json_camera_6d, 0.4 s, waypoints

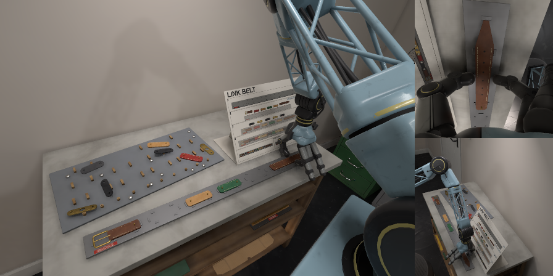R 357 91 956, -5 84 54, 50 49 -72, 35, tips 0 -30 158, 30 124 157, 0 28 160, -30 123 158. Camera 633, 6 -80 -59
{"arm": {"position": [0.357, 0.091, 0.956], "rotation": [0.865, -0.237, 0.443, 0.500, 0.487, -0.716], "gripper": 0.035, "thumb": [0.000, -0.030, 0.158], "index": [0.030, 0.124, 0.157], "middle": [0.000, 0.028, 0.160], "ring": [-0.030, 0.123, 0.158]}}

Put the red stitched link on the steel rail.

{"arm": {"position": [0.332, 0.074, 0.919], "rotation": [0.819, -0.282, 0.499, 0.572, 0.463, -0.677], "gripper": 0.036, "thumb": [0.000, -0.031, 0.158], "index": [0.030, 0.124, 0.157], "middle": [0.000, 0.028, 0.160], "ring": [-0.030, 0.125, 0.157]}}
